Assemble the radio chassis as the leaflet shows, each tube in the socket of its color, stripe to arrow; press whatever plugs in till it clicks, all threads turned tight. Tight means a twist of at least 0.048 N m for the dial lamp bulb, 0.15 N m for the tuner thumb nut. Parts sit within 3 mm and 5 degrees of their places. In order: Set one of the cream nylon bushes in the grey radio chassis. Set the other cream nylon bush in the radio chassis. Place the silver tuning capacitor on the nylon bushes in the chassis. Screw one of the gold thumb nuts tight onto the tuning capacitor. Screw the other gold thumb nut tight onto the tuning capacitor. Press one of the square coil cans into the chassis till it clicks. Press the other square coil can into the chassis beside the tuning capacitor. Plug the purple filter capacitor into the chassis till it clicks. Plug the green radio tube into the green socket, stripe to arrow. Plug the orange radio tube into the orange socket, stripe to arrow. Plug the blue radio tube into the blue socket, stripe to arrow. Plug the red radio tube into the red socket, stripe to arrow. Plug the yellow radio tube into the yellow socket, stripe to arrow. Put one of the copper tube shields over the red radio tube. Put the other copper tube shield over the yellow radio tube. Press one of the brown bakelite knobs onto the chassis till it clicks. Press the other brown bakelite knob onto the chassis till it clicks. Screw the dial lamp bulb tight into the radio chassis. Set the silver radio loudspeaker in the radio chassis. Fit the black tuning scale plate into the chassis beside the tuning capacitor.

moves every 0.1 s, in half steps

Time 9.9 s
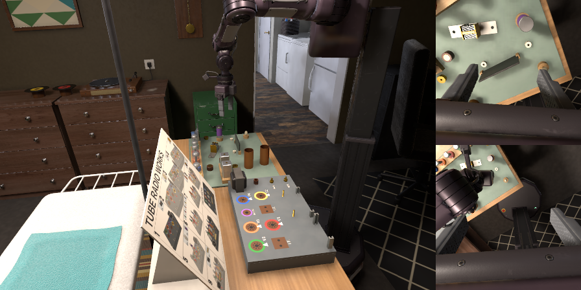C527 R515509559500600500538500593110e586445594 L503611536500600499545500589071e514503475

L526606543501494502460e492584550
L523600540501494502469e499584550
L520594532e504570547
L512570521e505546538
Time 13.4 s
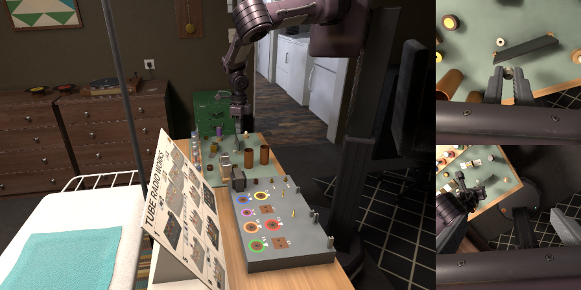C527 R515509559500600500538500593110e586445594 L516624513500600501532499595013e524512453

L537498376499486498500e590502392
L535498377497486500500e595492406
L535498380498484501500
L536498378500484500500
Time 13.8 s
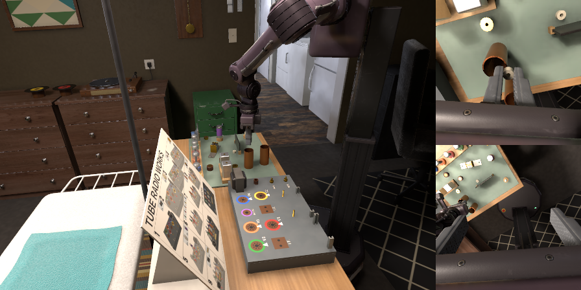C527 R515509559500600500538500593110e586445594 L523624486500600500521500598013e546511430

L535498377500484500500
L534498375500484500500
L535498377498484501500
L533498378498484501500
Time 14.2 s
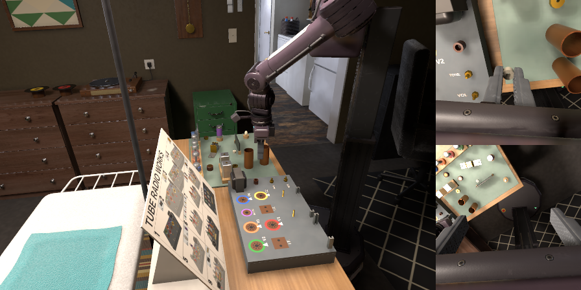C527 R515509559500600500538500593110e586445594 L530624458500600500509500600013e572506419

L533498378500486500500
L535498377500486500500
L535498377498486501500e559484500
L533498378498488501500e546490502
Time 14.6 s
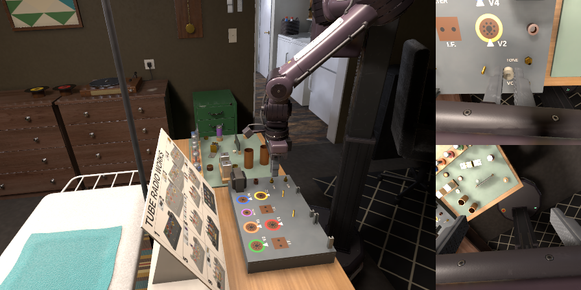C527 R515509559500600500538500593110e585445594 L538624431500600500498500600013e589501418

L533498381500488500500e531492502
L533498388499490498500e516494501
L528502409497492500500
L520512432498494501500
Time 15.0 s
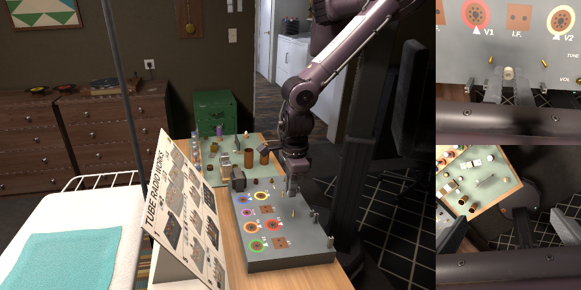C527 R515509559500600500538500593110e585445595 L544624406500600500491500600013e594500418

L511524463
L505532487500500500500
L504524499
L502510503
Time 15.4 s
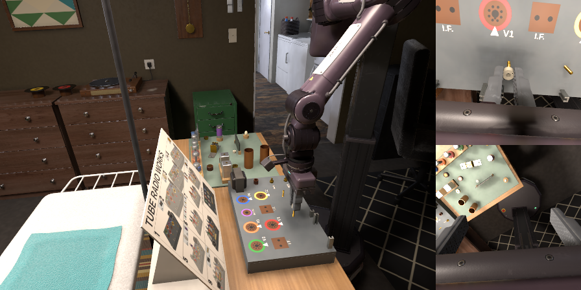C527 R515510559500600500538500593110e585445595 L545630401500600500490500599013e590502418

L502502503
hold
hold
hold
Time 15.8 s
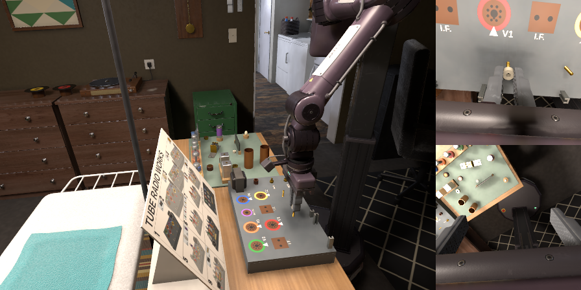C527 R515509559500600500538500593110e585445595 L545631401500600500490500599013e590502418

L500502500
L500508500
L500510500
L503508500
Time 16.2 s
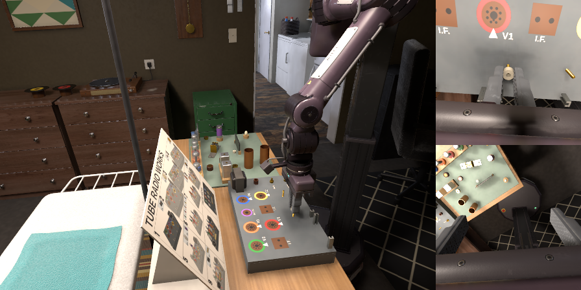C527 R515509559500600500538500593110e585445595 L545632401500600500490500599013e588503418

hold
hold
hold
hold
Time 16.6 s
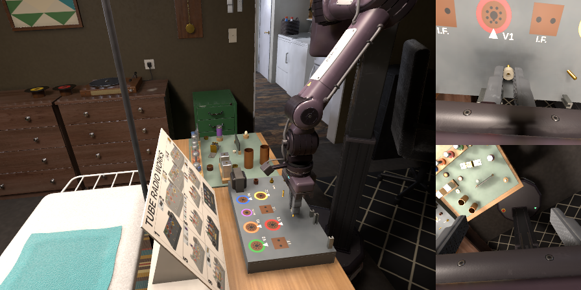C527 R515510559500600500538500593110e585445595 L545633401500600500490500599013e588503418

L501510502
L503520500
L501522502
L501518502
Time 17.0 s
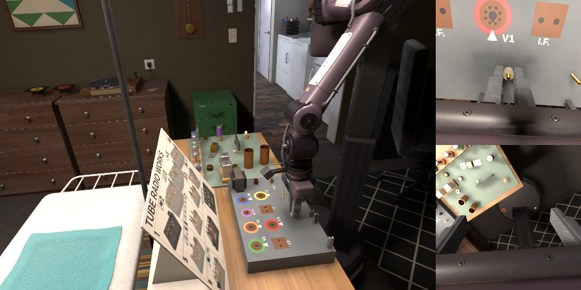C527 R515509559500600500538500593110e585445595 L545637401500600500490500599013e585505418

L501510502
hold
L503502500
hold
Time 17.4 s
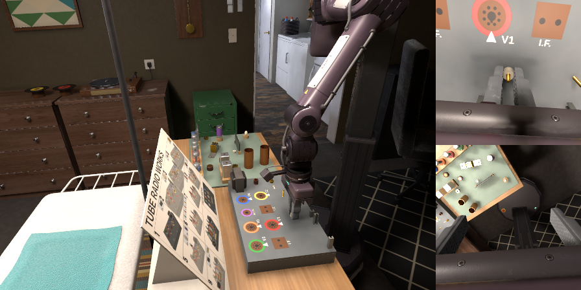C527 R516509559500600500538500593110e585445595 L545638401500600500490500599013e584506418

L503502500500500500511
hold
hold
hold
hold
